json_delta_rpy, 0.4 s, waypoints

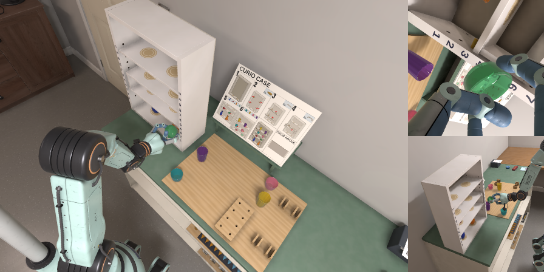R 503 55 210, 90 -15 -40, 39 -12 91, 50, tips 0 28 102, 31 17 146, -32 16 146. Base. Camera 6 -301 1071, 54 21 -82, 45 -89 7

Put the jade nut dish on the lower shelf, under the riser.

{"arm": {"position": {"x": -2.8, "y": 77.2, "z": 4.6}, "rotation": {"roll": 1.8, "pitch": 19.3, "yaw": -3.7}, "grip": 0.25, "thumb": {"thumb_x": 0.0, "thumb_y": -0.2, "thumb_z": -0.7}, "index": {"index_x": -8.7, "index_y": -1.1, "index_z": -1.6}, "middle": {"middle_x": 9.1, "middle_y": -0.9, "middle_z": -2.0}}, "base": {"forward": 0.0, "left": -0.1, "turn_left": 0.0}}
